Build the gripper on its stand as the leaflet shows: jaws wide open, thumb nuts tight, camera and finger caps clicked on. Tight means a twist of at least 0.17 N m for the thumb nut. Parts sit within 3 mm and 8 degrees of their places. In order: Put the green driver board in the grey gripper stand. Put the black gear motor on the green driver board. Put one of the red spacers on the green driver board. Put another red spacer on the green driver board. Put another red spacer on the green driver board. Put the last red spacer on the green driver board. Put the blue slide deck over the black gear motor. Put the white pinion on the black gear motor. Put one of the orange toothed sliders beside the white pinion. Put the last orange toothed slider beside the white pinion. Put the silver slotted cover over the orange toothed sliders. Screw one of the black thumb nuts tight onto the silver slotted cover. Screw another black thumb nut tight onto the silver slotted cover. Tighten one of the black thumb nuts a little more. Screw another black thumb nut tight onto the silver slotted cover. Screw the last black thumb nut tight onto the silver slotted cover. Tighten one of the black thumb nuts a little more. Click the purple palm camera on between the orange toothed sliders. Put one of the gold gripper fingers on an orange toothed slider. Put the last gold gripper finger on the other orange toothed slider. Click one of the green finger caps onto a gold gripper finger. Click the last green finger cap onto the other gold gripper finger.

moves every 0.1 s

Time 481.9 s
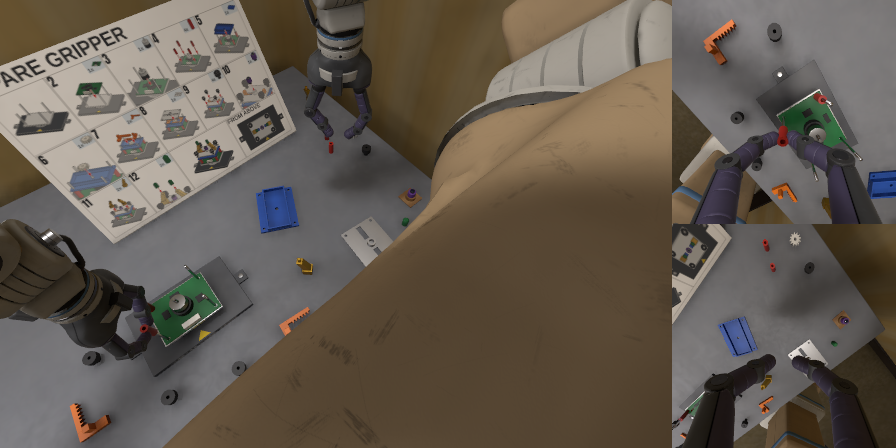C561 R499601354500600500599500489018t500482646i500517646e549517359 L425626276500600499485501599006t500510646i500488646e409530232 E446560

hold
L500505499
L500512499
L500517498
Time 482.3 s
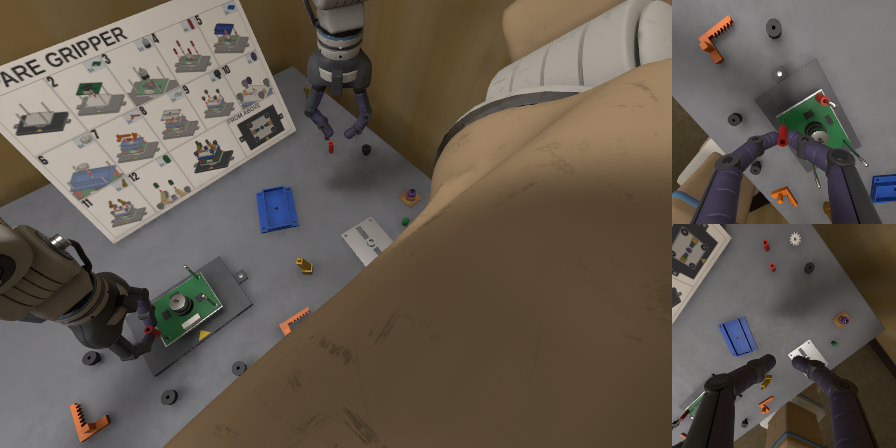C561 R499601354500600500599500489018t500482646i500517646e549517359 L425630276501600499485501599006t500510646i500488646e409532232 E446560

L500518498
L500518498
L501516499
L500513498
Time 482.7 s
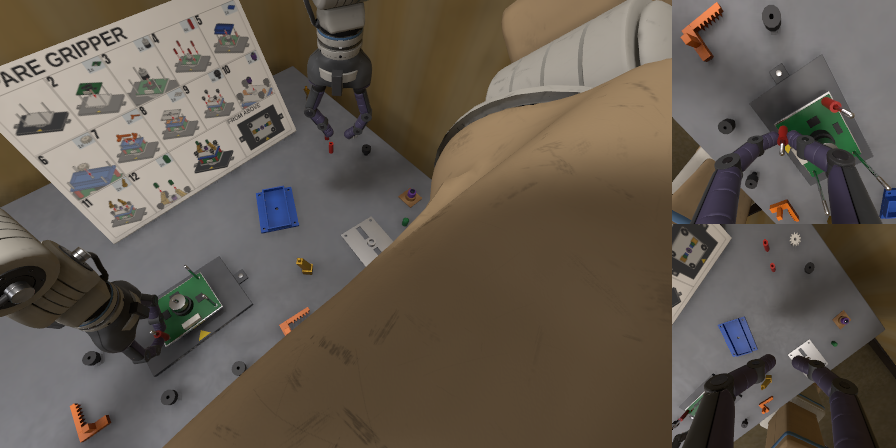C561 R499601354500600500599500489018t500482646i500517646e549516359 L425638276501600499484501599006t500510646i500488646e410537233 E446560

L500508498
L500503499
hold
Li500521490
hold
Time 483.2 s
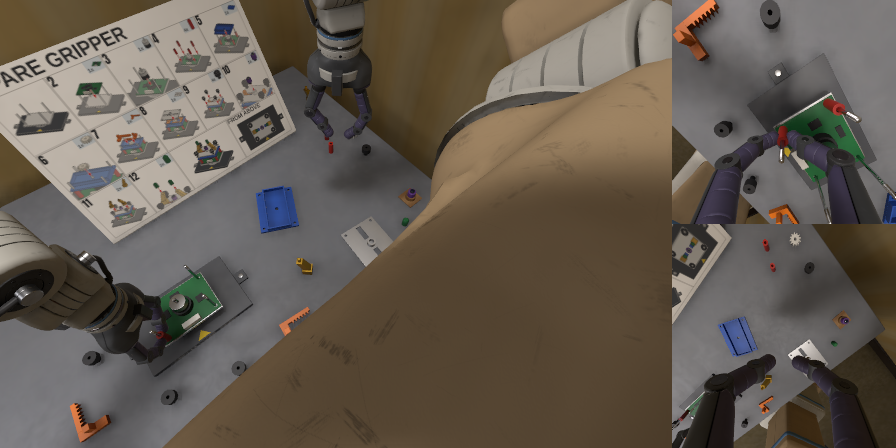C561 R499601354500600500599500489018t500482646i500517646e549517359 L425639276500600499485501599006t500511646i500488646e410539234 E446560

Lt500490496i500516493
Lt500497499i500506498
Lt500501500i500499500
Lt500503500i500497500
Lt500504500i500496500
hold
Lt500503500i500499500
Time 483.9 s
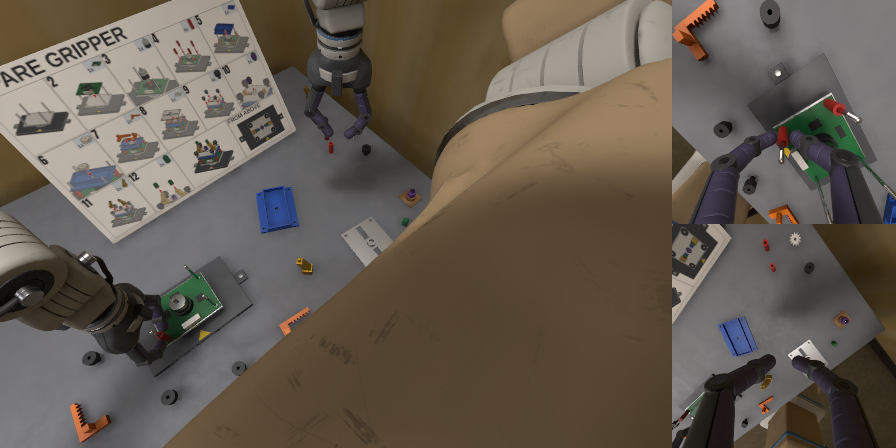C561 R499601354500600500599500489018t500482646i500517646e549516359 L425639276500600499484501599015t500515646i500483646e410539233 E446560

hold
Lt500502500
hold
Li500499500
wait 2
R499508508500501500500t500497500i500504500 L501485498
R498518519500502500500 L500471498
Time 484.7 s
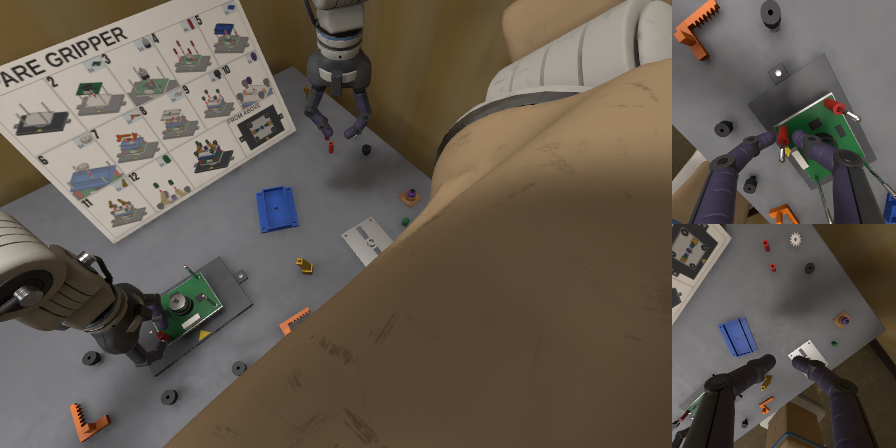C560 R499602355500600499599500489019t500482646i500518646e549517359 L425638276500600499484501599018t500517646i500483646e410538233 E446560

R496528529500503500500i500503500 L498459495
R495533535501504500500 L494456487
R495535537501505500500 L487465472499499500500e479471477
R495536539502505501500e484522505 L479478458
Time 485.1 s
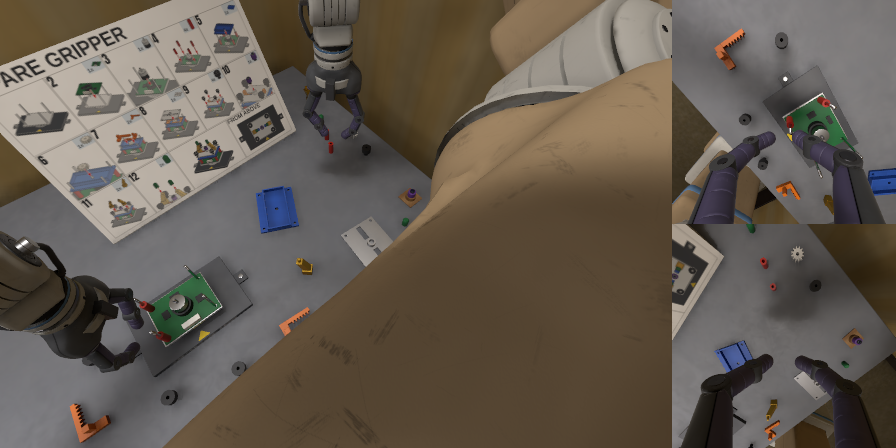C561 R497616369501600498599499483025t500479646i500520647e544523361 L422622271500600500484500599019t500518646i500483646e404526227 E446560

R495537539502504501500e483527505 L475485451499499500500
R495536538501504501500 L475486450500499500500
R495534535501504501500 L476487450500498499500
R495531532502504501500e474526499 L476487450
